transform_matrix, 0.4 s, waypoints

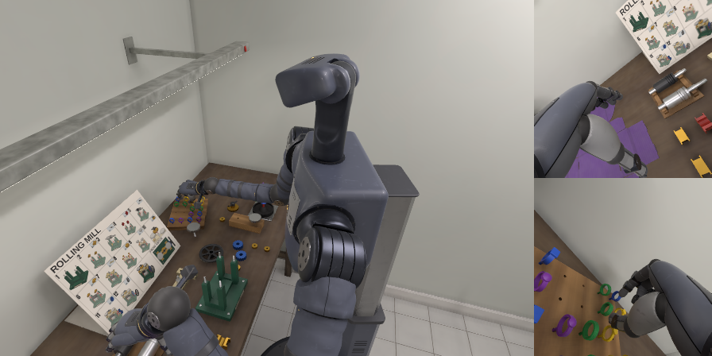R 567 -561 81, 26 -40 -88, 91 -19 36, 16, tips 15 25 125, 16 69 126, 6 43 74, -10 40 66, -21 39 59. L 455 239 289, 0 0 -100, -95 30 0, 96, tips 15 12 123, 21 -106 124, 4 -106 125, -13 -107 122, -28 -104 102. Base. Camera 190 622 981, -1 -84 -55, -100 0 1
right matrix: 0.311 0.913 0.263 0.567 0.896 -0.190 -0.402 -0.561 -0.317 0.360 -0.877 0.081; gripper: 0.016; thumb: 0.015 0.025 0.125; index: 0.016 0.069 0.126; middle: 0.006 0.043 0.074; ring: -0.010 0.040 0.066; little: -0.021 0.039 0.059
left matrix: -0.298 -0.955 0.002 0.455 -0.955 0.298 0.000 0.239 0.000 -0.002 -1.000 0.289; gripper: 0.096; thumb: 0.015 0.012 0.123; index: 0.021 -0.106 0.124; middle: 0.004 -0.106 0.125; ring: -0.013 -0.107 0.122; little: -0.028 -0.104 0.102
base: 0.000 0.000 0.000

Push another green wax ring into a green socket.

right matrix: 0.311 0.913 0.262 0.578 0.893 -0.187 -0.410 -0.575 -0.325 0.362 -0.874 0.046; index: 0.015 0.068 0.126; middle: 0.006 0.043 0.075
left matrix: -0.298 -0.955 0.002 0.455 -0.955 0.298 0.000 0.239 -0.001 -0.002 -1.000 0.289
